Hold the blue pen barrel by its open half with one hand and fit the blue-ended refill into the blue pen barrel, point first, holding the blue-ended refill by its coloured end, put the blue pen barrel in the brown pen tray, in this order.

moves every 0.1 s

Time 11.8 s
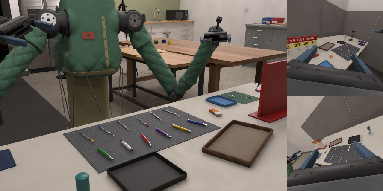C518 R418519460590515460457534416110e308606537 L583535560476507403403509524110e552631675

R500499501500500500460 L500499501500500500460
R502500501500500501460 L498499497501498501460
R505504501501501504460 L496501491504495502460
R511510500502502507463 L491504480507492503460
R518516500503503509500 L486508467509489504470e506496481
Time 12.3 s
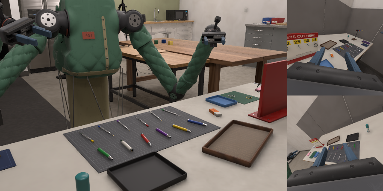C518 R422522460588522458453532418052e307603535 L580536553485514402401503516055e554630674

R522521500504503510500 L483510459511487504500e505496470
R523522500504503510500 L481511456511487505500e504496462
R522523500504503511500 L480512456511487505500e501496457
R522524500504502511500 L480513456512486505500e497496452
R521524500504502511500 L480513457512486505500e494494449
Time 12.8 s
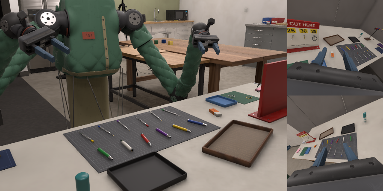C518 R435536459580542457443528423052e311599528 L570544528507534406401493490053e555628653

R520524501503503511500 L480514458511486505500e491494448
R520525501503503511500 L480515458511486505500e488494447
R520526501504503511500 L480515459512487505500e486492448
R520526501504503511500 L480517459512487505500e499484456
R518526501504503511500 L481518460511487505500e519474469
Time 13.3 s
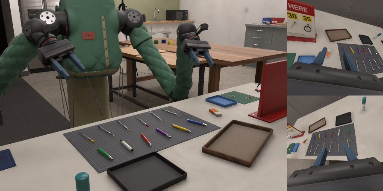C518 R446551459566561456434520428052e318596522 L559553504525555420408489463053e551623627

R518527502504503511500 L481520460511487505500e530465473
R517527501503502511500 L482521462511487505500e525464470
R515528501504502511500 L482522464511487505500e518465466
R513528501504503510500 L482524464511487505500e512466464
R513529502504503511500 L482526464512487505500e505468462
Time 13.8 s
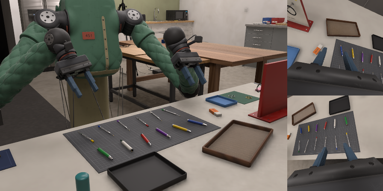C518 R454568458550576458427511433052e328596517 L548567482537573442421492439053e563604610

R512529502503503511500 L481529466512487506500e502468462
R510526501503503511500 L484528471511487506500e502467465
R508524502504503511500 L487525477511487505500e500469468
R505516502503502509500 L490518485509490505500e498476475
R503510502502502506500 L493512491506493504500e497484482
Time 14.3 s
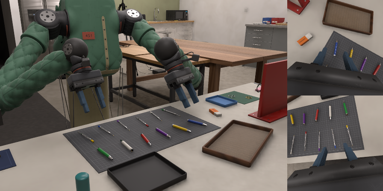C518 R459581458533586461423501437052e336596514 L541581469541585467438499422053e564588593

R501504502501501503500 L497505497503496502500e497493490
hold
R501498501
hold
hold
hold
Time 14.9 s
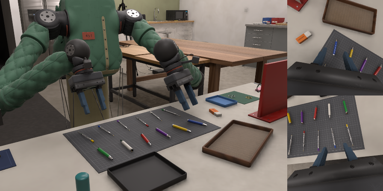C518 R459582458531587461422500437052e337596513 L541582468541586469440500420053e563586591

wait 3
R500497502 L501498502
R501497503 L501497502
L501497502
hold
R500498501
hold
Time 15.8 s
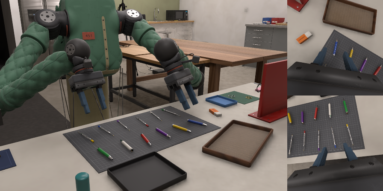C518 R459582459531587461422500437052e337596513 L541581468541586469440500420053e564586591

R502504500500500500470 L502505499500500500472e502496499
R507518498 L507517494e510489502
R509527497 L510525492e514485503
R507529498 L507528495e513487504
R502520498 L503521499e509490502
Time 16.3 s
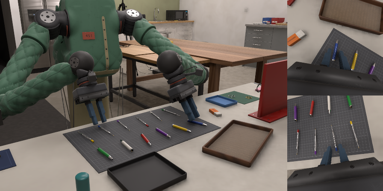C518 R462592457531587462422500437022e338599516 L544592465541586470440500420025e570580593

R500510500 L501509500e505492500
L500502501e503494499
hold
hold
L500499501
hold
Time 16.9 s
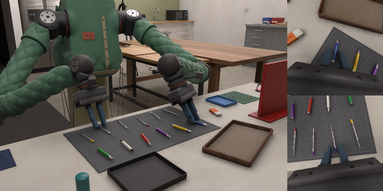C518 R462595457531587462422500437022e337600517 L544595465541586469440500420025e572577594

hold
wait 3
R500499501500500500478 L500498501500500500475
hold
hold
hold
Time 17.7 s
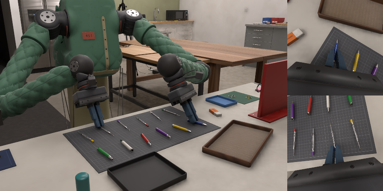C518 R462596457531587462422500437005e337600517 L544595465541586470440500420009e572577594

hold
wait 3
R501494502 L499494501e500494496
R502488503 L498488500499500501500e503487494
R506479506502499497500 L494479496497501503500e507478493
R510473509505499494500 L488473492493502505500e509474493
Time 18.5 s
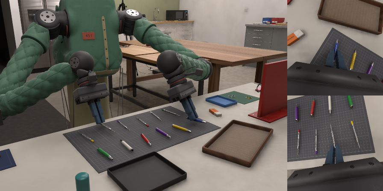C518 R463591458533587463423502437005e339599516 L542590464539586468439498421009e575571593

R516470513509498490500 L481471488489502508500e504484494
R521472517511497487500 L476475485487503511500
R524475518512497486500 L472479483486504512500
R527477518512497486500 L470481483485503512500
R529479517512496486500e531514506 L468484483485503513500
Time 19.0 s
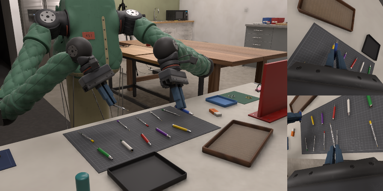C518 R474577466554582482430532437005e349603516 L529578455521582446439468428009e574570591

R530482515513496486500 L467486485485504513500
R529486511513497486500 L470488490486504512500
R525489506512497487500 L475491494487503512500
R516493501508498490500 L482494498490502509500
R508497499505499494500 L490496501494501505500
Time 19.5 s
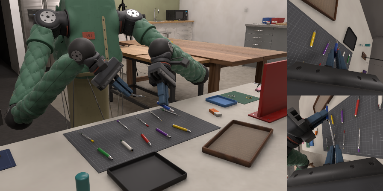C518 R488571470572569503444561443005e362609520 L514573450500569427445439442009e570580593

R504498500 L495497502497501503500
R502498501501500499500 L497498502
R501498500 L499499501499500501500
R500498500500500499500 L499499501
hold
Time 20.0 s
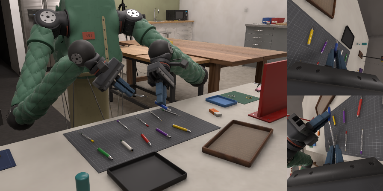C518 R489570470575566505447564445005e364610520 L513573450498566425447436445009e569582595

R500499501500500500500
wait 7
R499498501
hold
hold
hold
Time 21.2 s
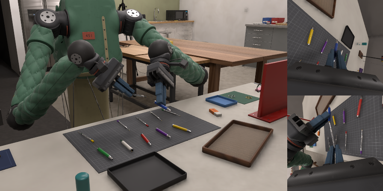C518 R489571470575566505447564445005e363610520 L513573450498566425447436445009e569582594

R501499501505495502500 L500497502496497498500
R501499502509491504500 L500496503492494496500
R500499502508492504500 L501497502493493496500
R500499502506494503500 L500497502495495498500
R500498501504496502500 L500497502496497498500
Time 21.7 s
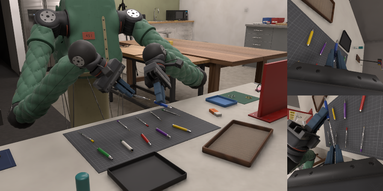C518 R489571470569569523449568447005e367606517 L513572450508558419449433447009e568586596

R500498501502497501500 L500498502498498499500
L500499501499499500500
hold
hold
hold
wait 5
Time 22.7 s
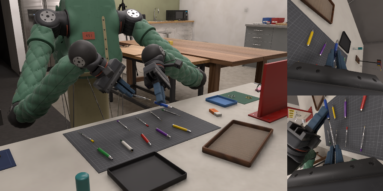C518 R489571470568569524450568447005e368605516 L513572450509557418449432447009e568587596

R504500503501500501500e509501501
R507502504
R509502502501501501500
R508500498
R507499495
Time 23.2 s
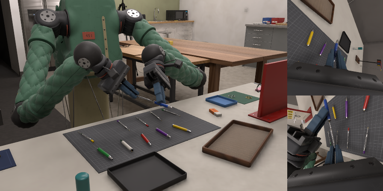C518 R493572470568569525449569448005e371605516 L513572450509557418449432447009e567586596

R507499494
R507498494
R506498494
R506499495
R505498496
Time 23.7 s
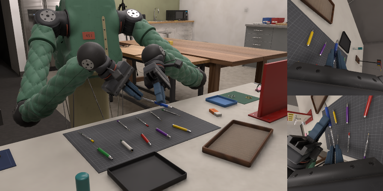C518 R496572466567569525449569448005e374603514 L513572450509557418449432447009e568586596

R504498498
R502498499
hold
hold
hold
R501498500
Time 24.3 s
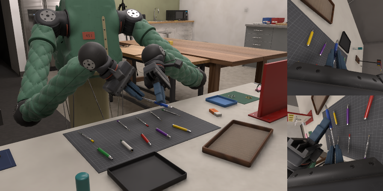C518 R497572465568569525449569448005e375603514 L513572450509557418449432447009e568586596

R503498498
R506499495
R508499493
R509499492e515495497
R509498492
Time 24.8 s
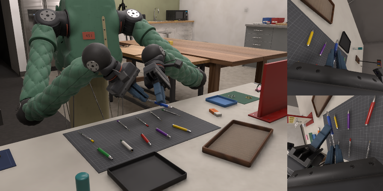C518 R501572461567569525449569448005e379601513 L513572450509557418449432447009e567587596

R510498492
R510498491
R508498492
R506498494
R504498496
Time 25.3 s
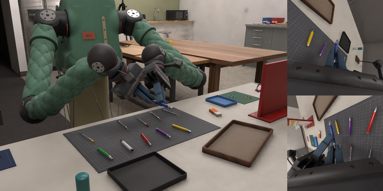C518 R506572457567569525449569448005e383598511 L513572450509557418449432447009e567587596

R502498498 L499498502500500499500
R501498499
hold
hold
R500498500500500500510
hold
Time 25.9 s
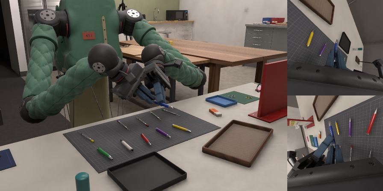C518 R506572456567569526449569448005e384597510 L513572450510557418449433447009e567586596

hold
hold
L500498501
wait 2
R498497502
R495495502499500500500
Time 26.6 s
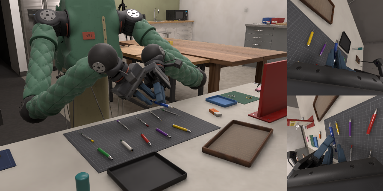C518 R506572456567569525449569448015e384597510 L513572450510557418448433447009e568586596

R490492502497501502500 L504499499502502499500
R485490502494503504500 L511499497505505497500
R482488501490504507500e489492493 L523498493508508495500
R483487500488505509500 L532497489510511494500
R483486500487505509500 L538498487510512493500
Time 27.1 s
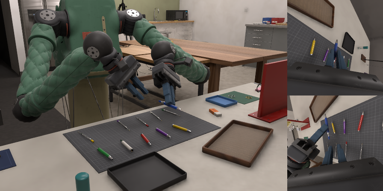C518 R499567456561578512440556443015e377594507 L522572447505565424438443446009e573578595

R483486500486505510500 L540499486510512493500
R484485499486505510500 L539500487510511492500
R484485500487505509500 L539500487509511491500
R484483499486506509500 L540501486509511491500
R485483499486505510500 L539503487509511491500
